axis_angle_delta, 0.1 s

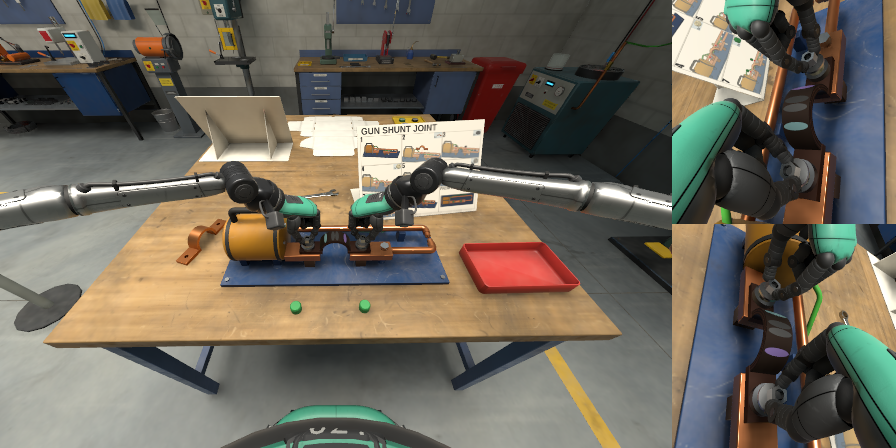R 479 -68 104, 0 -1 -100, 41 91 -1, 3, tips 16 34 124, 15 61 125, 6 44 65, -10 41 57, -21 41 52. L 476 73 104, -1 -1 -100, -57 82 0, 3, tips 14 -35 124, 16 -61 126, 6 -44 65, -10 -41 57, -21 -40 52. Base. Head 0 42. Camera 103 0 520, 71 0 -70, 0 -100 0

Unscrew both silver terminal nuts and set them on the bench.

right position: 0.1 0.0 0.0; rotation: 0.02 0.02 1.00 20.5; gripper: 0.0; thumb: 0.0 1.5 -0.5; index: 0.3 -1.6 -0.6; middle: 0.0 0.1 -0.2; ring: -0.1 0.1 -0.1; little: 0.0 0.0 0.0
left position: -0.2 0.0 -0.1; rotation: 0.02 0.00 1.00 21.5; gripper: 0.0; thumb: 0.3 -1.5 -0.5; index: 0.3 1.9 -0.7; middle: 0.0 0.0 -0.1; ring: -0.1 -0.1 -0.1; little: 0.0 -0.1 -0.1
base: 0.0 0.0 0.0
